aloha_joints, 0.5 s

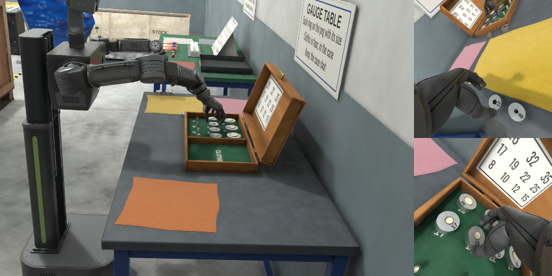R joints 105 11 -118 78 -109 61 -93, 634 -22 44, 0 0 -100, 98 -18 0, 45, tips 12 10 105, 21 68 105, 5 68 105, -8 35 47, -18 35 43. L joints 110 100 -107 103 108 -62 -36, 417 464 66, 0 0 -100, -82 57 0, 50, tips 13 -8 105, 20 -71 105, 5 -70 105, -8 -34 56, -18 -33 50. Torso joints 648. Base. Camera 471 -1783 703, 7 92 -39, 100 -5 7
[1.911, 1.741, -1.872, 1.795, 1.890, -1.074, -0.633, 0.62, 0.013, -0.008, 0.105, 0.020, -0.071, 0.105, 0.005, -0.070, 0.105, -0.008, -0.034, 0.056, -0.018, -0.033, 0.050, 1.836, 0.188, -2.068, 1.357, -1.894, 1.069, -1.623, 0.56, 0.012, 0.010, 0.105, 0.021, 0.068, 0.105, 0.005, 0.068, 0.105, -0.008, 0.035, 0.047, -0.018, 0.035, 0.043, 0.648, 0.000, 0.000, 0.000]

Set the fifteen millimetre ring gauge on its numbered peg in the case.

[1.911, 1.741, -1.872, 1.794, 1.890, -1.074, -0.633, 0.63, 0.013, -0.008, 0.105, 0.020, -0.071, 0.105, 0.005, -0.071, 0.105, -0.008, -0.034, 0.056, -0.018, -0.033, 0.049, 1.931, 0.128, -1.990, 1.494, -1.850, 1.148, -1.594, 0.56, 0.013, 0.011, 0.105, 0.020, 0.068, 0.105, 0.005, 0.067, 0.105, -0.008, 0.034, 0.054, -0.017, 0.033, 0.049, 0.648, 0.000, 0.000, 0.000]
